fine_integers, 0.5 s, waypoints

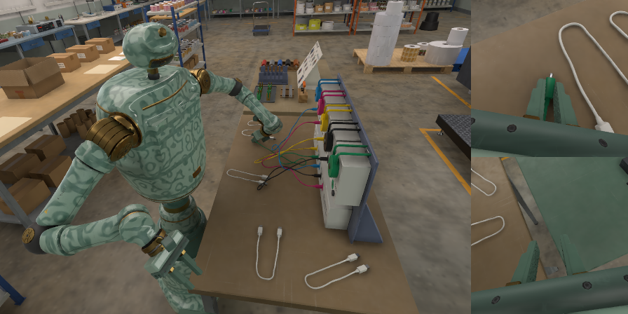R 369 -397 1022, 67 0 -75, 1 -100 1, 32. L 207 506 876, -60 32 -74, 49 87 -1, 13. Base. Camera 653 -685 1674, -35 73 -58, 92 40 -5
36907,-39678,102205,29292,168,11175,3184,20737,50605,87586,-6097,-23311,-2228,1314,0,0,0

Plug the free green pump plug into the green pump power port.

36918,-39675,102209,29292,168,11175,3184,20666,49241,92665,-5038,-23551,-1829,0,20,5,2
